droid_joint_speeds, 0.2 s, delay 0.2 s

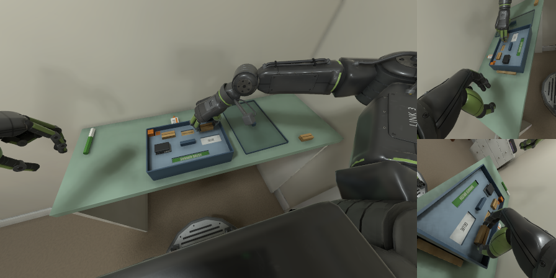R joints 106 51 -108 114 102 -43 -37, 452 -111 875, 31 -4 -95, 1 100 -4, 45, tips 14 16 124, 23 76 125, 6 76 125, -10 43 56, -22 41 51. L joints 105 88 -74 127 111 -76 0, 340 280 1003, 0 -1 -100, -72 69 -1, 37, tips 15 -21 124, 24 -73 125, 6 -73 125, -10 -40 66, -22 -39 60. Torso joints 301. Base. Head -15 52. Camera 94 -19 1263, 60 -17 -79, -27 -96 0

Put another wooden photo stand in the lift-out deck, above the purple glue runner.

[0.00, 0.00, 0.00, 0.00, 0.00, 0.00, 0.00, 0.69, 0.000, 0.000, 0.000, 0.000, 0.000, 0.000, 0.000, 0.000, 0.000, 0.000, 0.000, 0.000, 0.000, 0.000, 0.000, 0.00, 0.00, 0.00, 0.00, 0.00, 0.00, 0.00, 0.62, 0.000, 0.000, 0.000, 0.000, 0.000, 0.000, 0.000, 0.000, 0.000, 0.000, 0.000, 0.000, 0.000, 0.000, 0.000, 0.000, 0.000, 0.000, 0.00, 0.00, 0.00]
